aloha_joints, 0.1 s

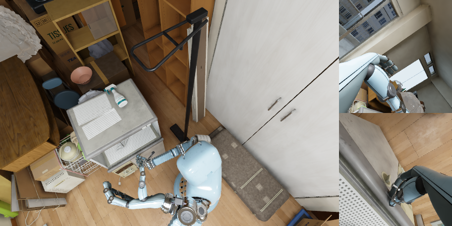R joints 23 11 -30 75 164 62 72, 568 -167 586, 88 -46 -9, -4 12 -99, 6, tips 16 78 127, 25 100 128, 6 100 128, -12 102 123, -27 104 106. L joints 127 74 -25 121 -110 102 -26, 370 99 1526, 52 -85 9, -86 -52 2, 108, tips 16 -23 126, 25 -155 127, 6 -155 127, -11 -156 122, -28 -156 103. Torso joints 324. Camera 173 154 2193, 10 -44 -89, -99 -14 -4
[2.220, 1.294, -0.442, 2.105, -1.921, 1.776, -0.448, 1.00, 0.016, -0.023, 0.126, 0.025, -0.155, 0.127, 0.006, -0.155, 0.127, -0.011, -0.156, 0.122, -0.028, -0.156, 0.103, 0.406, 0.198, -0.518, 1.303, 2.864, 1.076, 1.254, 0.05, 0.016, 0.078, 0.127, 0.025, 0.100, 0.128, 0.006, 0.100, 0.128, -0.012, 0.102, 0.123, -0.027, 0.104, 0.106, 0.324]

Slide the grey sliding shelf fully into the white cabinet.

[2.220, 1.293, -0.443, 2.105, -1.922, 1.776, -0.448, 1.00, 0.016, -0.023, 0.126, 0.025, -0.155, 0.127, 0.006, -0.155, 0.127, -0.011, -0.156, 0.122, -0.028, -0.156, 0.103, 0.409, 0.189, -0.476, 1.283, 2.862, 1.053, 1.216, 0.07, 0.016, 0.078, 0.126, 0.026, 0.103, 0.129, 0.006, 0.100, 0.128, -0.012, 0.101, 0.123, -0.027, 0.104, 0.106, 0.324]
